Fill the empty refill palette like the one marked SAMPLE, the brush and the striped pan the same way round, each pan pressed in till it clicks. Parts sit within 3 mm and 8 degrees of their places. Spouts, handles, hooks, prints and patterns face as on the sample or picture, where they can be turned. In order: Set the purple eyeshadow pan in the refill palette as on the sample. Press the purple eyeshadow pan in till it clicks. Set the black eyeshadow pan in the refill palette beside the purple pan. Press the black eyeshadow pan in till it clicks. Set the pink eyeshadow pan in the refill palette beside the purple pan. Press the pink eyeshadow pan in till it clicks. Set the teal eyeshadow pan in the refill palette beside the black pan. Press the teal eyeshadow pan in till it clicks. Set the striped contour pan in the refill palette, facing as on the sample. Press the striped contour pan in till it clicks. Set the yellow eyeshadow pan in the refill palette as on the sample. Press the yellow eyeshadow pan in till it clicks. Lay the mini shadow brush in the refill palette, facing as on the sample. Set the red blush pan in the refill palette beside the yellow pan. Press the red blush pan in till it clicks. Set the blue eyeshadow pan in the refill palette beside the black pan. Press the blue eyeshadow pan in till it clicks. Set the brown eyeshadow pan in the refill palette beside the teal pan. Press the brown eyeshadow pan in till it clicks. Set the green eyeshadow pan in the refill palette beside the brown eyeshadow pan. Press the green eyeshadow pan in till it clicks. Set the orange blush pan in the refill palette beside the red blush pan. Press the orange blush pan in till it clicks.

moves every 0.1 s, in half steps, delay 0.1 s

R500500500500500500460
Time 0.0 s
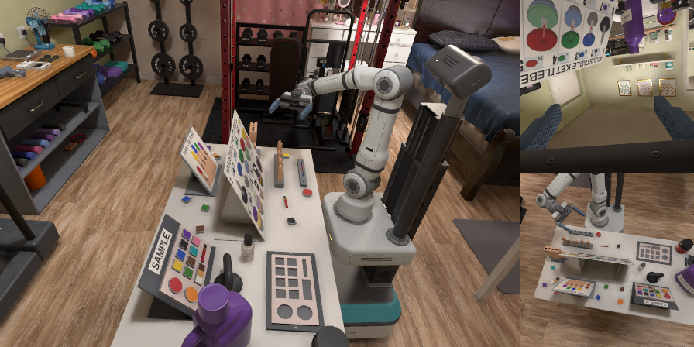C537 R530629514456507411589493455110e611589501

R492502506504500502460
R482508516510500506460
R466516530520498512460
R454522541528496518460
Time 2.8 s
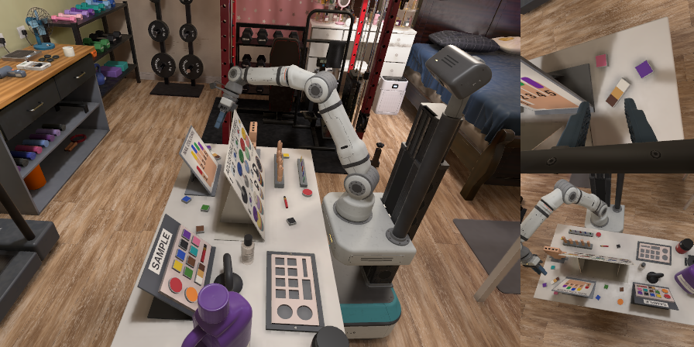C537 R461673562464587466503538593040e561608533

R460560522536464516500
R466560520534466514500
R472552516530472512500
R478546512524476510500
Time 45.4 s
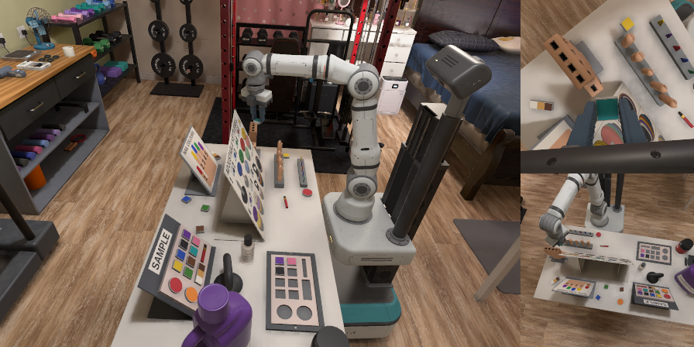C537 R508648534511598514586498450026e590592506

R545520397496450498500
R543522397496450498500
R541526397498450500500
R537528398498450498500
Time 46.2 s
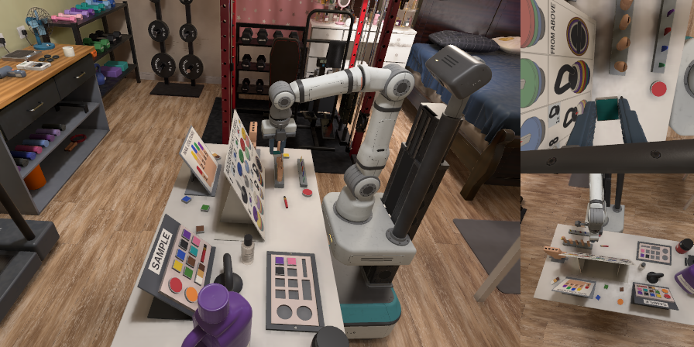C537 R524658492501599516598495521026e613589502

R525534394498450496500
R523534394498450496500
R519536392498450498500
R517536392498450498500
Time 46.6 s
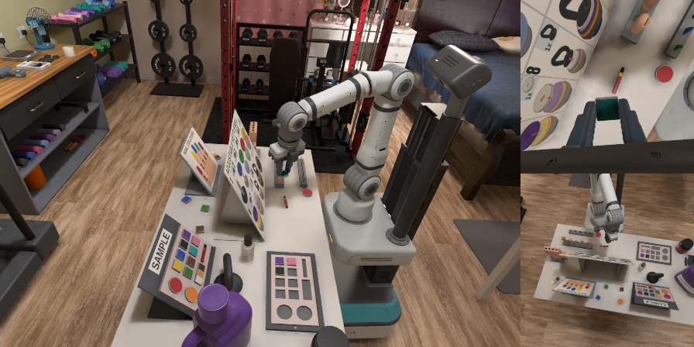C537 R529665470497599516584493555026e613589502

R517538392500452498500
R513540392500452498500
R511540390500454498500
R509540390500454498500
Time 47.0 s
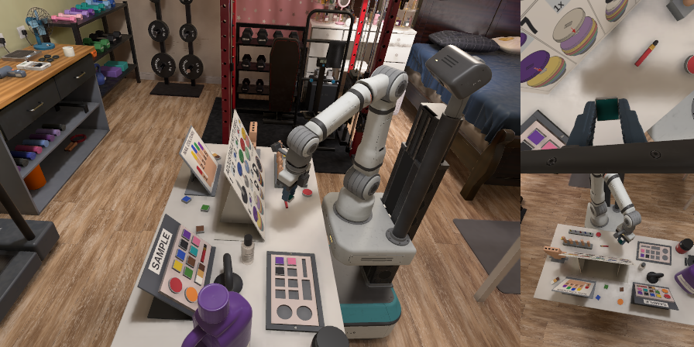C537 R533673449493599515560492580026e607590498

R509542390500454498500
R507544392500456498500
R505546392498458500500
R503548394498460500500
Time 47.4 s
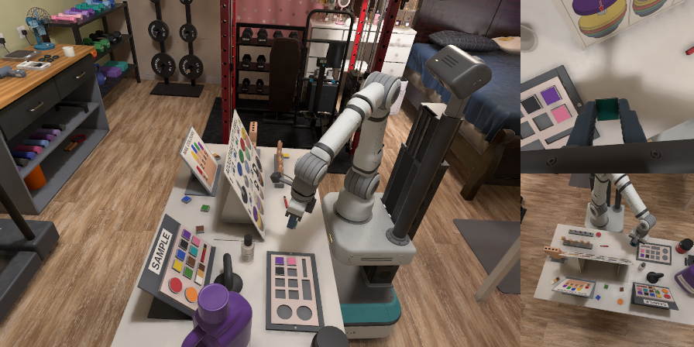C537 R535682426490599513531491595026e598591487

R501548400500464500500
R499548410500468498500
R499544424500476498500
R499536442500484500500
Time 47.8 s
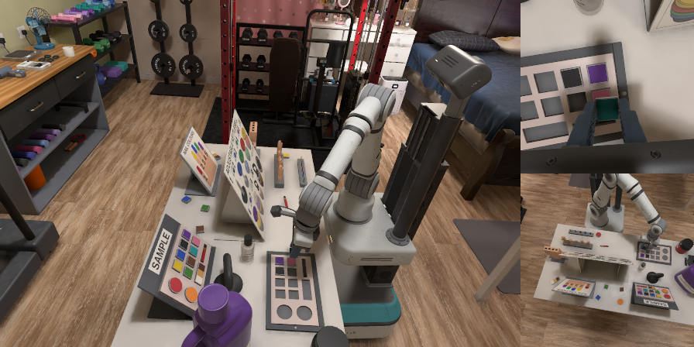C537 R535692407488599511507490599026e591596473

R499526458498492500500
R500518474
R500510488
hold
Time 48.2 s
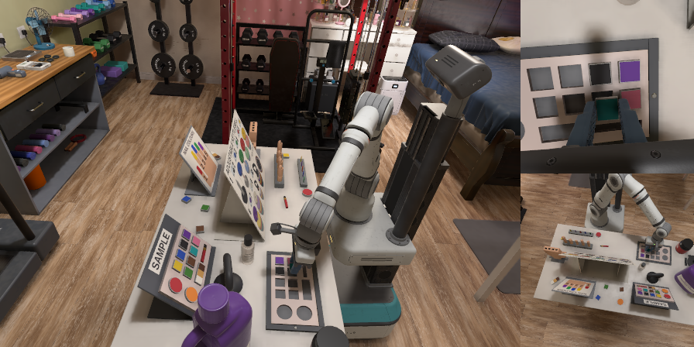C537 R535697399487599509501491600026e588599465

hold
hold
R496504500
R496510498502500498500
R494512498
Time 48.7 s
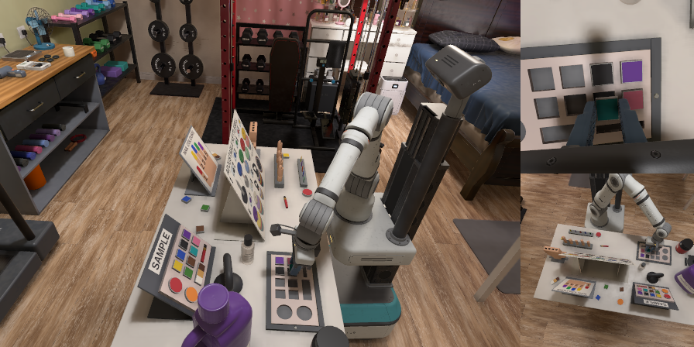C537 R535698399487599509501491600026e587600464

R494512498
R492506498
R492506496
hold
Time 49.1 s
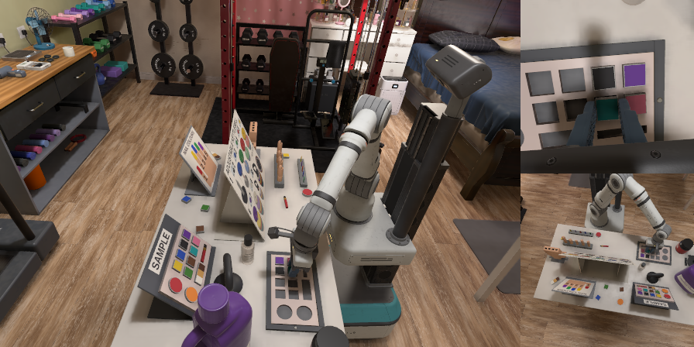C537 R534699399488599510501490599026e586600463

R494506498
hold
hold
hold
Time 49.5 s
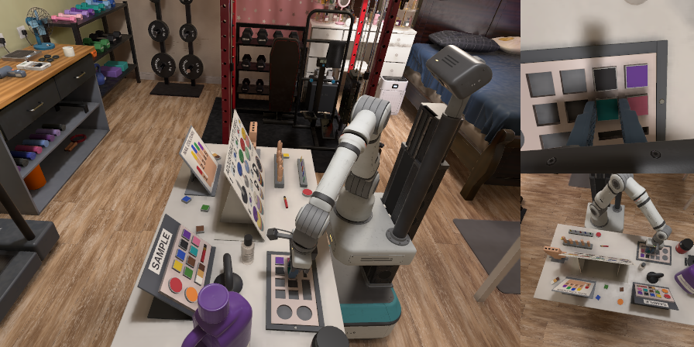C537 R534700398489599510501490599026e586601462

hold
R494504500498502502510
R494504500498502502506
R496504500
R496500500500500502500
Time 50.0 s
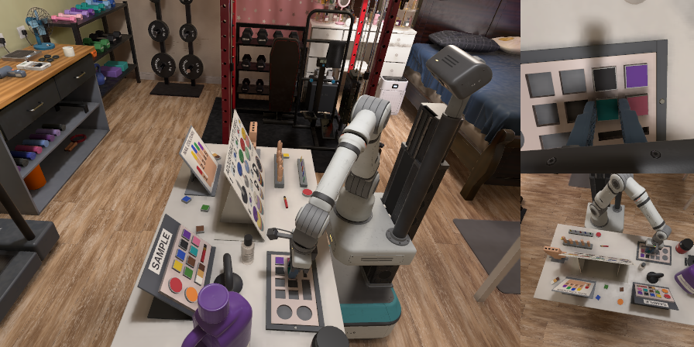C537 R534700398489599510502491600028e586601463

R502490502
R500484506
R496484524
R492492538
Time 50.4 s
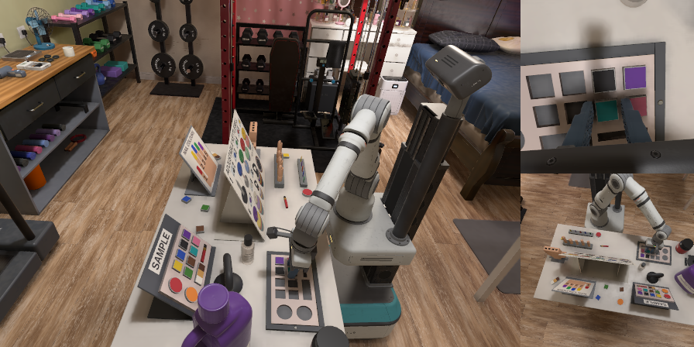C537 R534698399488599510502491600032e587599465

R494504530
R496510512
R500516502
R500518500
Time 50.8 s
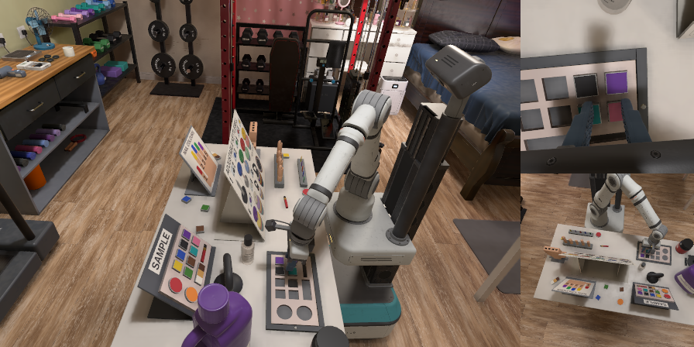C537 R533699404488599509502491600032e587599467

R500522500
R500524500
hold
hold
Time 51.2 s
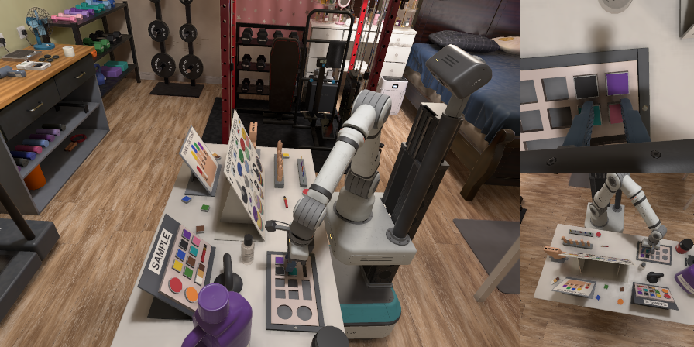C537 R533699404488599508502492600032e587599467

R500506502
R498488504
R492460512
R484432524502500500540
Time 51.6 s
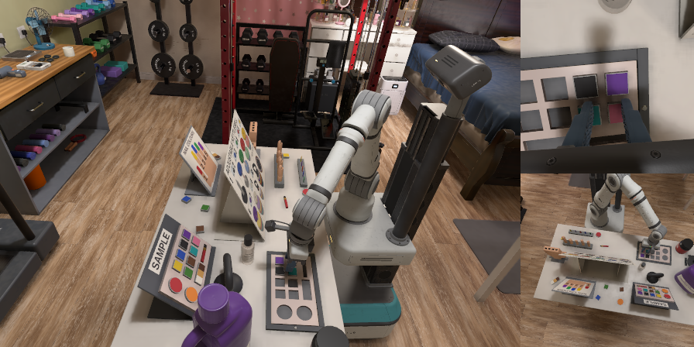C537 R532699404488599509502491600032e587599467

R476412536502500500540
R469404542500500500540
R465400546500500502537
R463402550
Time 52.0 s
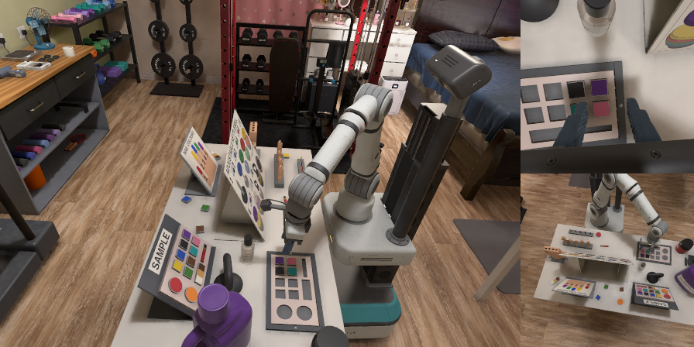C537 R528682411488599509502491600050e590595475

R461406554
R459410557500498500500
R457414561500494500500
R455418565500490500500
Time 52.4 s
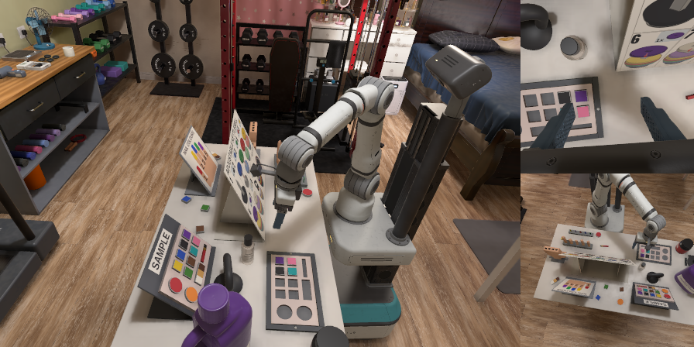C537 R520663422488599509501491600078e592593482

R451422569500488502500
R449426573500486502500
R449432575500486502500
R447436579498486502500
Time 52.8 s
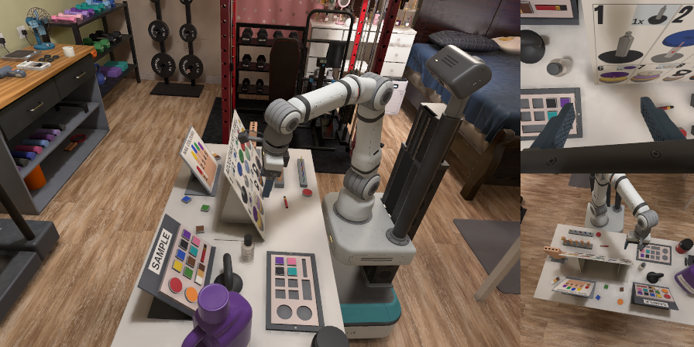C537 R510646436487599507493492599078e592592487

R445442583498484502500
R445448585498484502500
R443456587500484502500
R443460591500484502500
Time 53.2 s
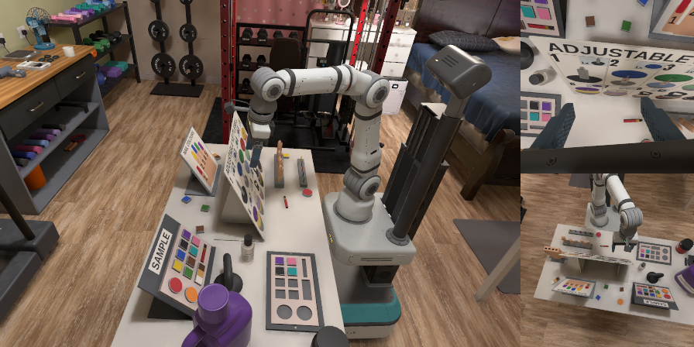C537 R497633455485599504481493598078e589592491

R445466595498482502500
R445472597498482502500
R445480597498482500500
R445488599500482500500
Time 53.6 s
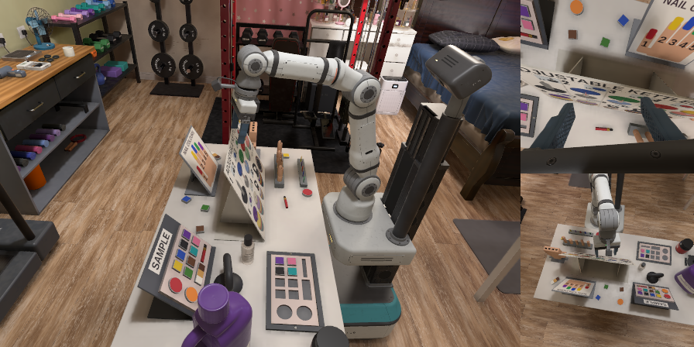C537 R487627472484599501470495595078e584593494

R447496601500482502500
R449502601498484502500
R449510601498484500500
R451518603498482500500
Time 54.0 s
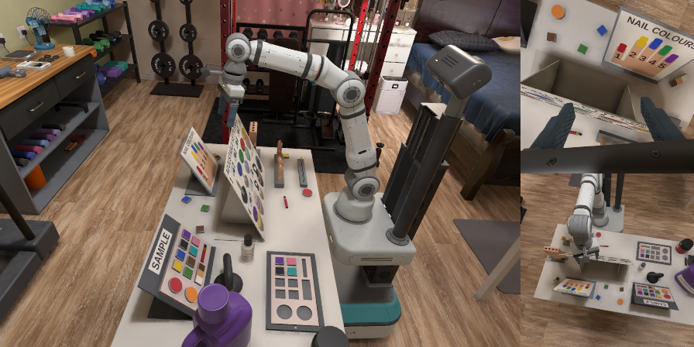C537 R476625493484599497458496591078e574596499

R455528601498482500500
R459534599500484502500
R461544596500484500500
R465552592498484500500
